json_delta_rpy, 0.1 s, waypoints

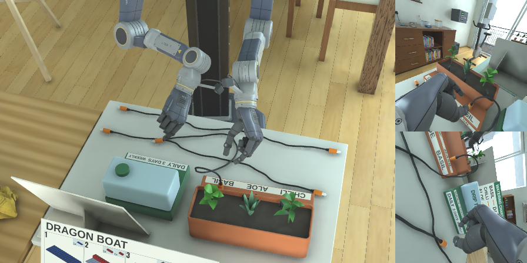R 523 -113 829, 13 -55 -82, 99 4 13, 13, tips 15 27 124, 15 67 126, 7 44 74, -10 40 66, -22 39 60. L 675 87 902, 49 -53 -69, -72 -69 1, 12, tips 15 -27 124, 15 -66 126, 7 -43 74, -10 -41 65, -21 -39 59. Base. Camera 1593 76 2045, -66 -6 -75, -4 100 -5

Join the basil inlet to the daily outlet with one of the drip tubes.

{"right": {"position": {"x": -8.2, "y": -1.3, "z": -3.6}, "rotation": {"roll": -5.1, "pitch": 1.8, "yaw": 2.1}, "grip": 0.15, "thumb": {"thumb_x": 0.0, "thumb_y": 0.3, "thumb_z": 0.0}, "index": {"index_x": 0.6, "index_y": 0.6, "index_z": 0.2}, "middle": {"middle_x": 0.0, "middle_y": 0.0, "middle_z": 0.1}, "ring": {"ring_x": -0.1, "ring_y": -1.1, "ring_z": -1.0}, "little": {"little_x": 0.2, "little_y": -0.4, "little_z": 0.2}}, "left": {"position": {"x": -1.6, "y": -0.3, "z": 1.7}, "rotation": {"roll": 0.3, "pitch": 0.1, "yaw": 0.3}, "thumb": {"thumb_x": 0.2, "thumb_y": -0.7, "thumb_z": 0.0}, "index": {"index_x": 0.1, "index_y": 0.0, "index_z": 0.0}, "middle": {"middle_x": -0.1, "middle_y": 0.1, "middle_z": -1.0}, "ring": {"ring_x": -0.1, "ring_y": 0.1, "ring_z": -0.4}, "little": {"little_x": 0.4, "little_y": 0.0, "little_z": -0.9}}, "base": {"forward": -0.1, "left": -0.1, "turn_left": 0.0}}
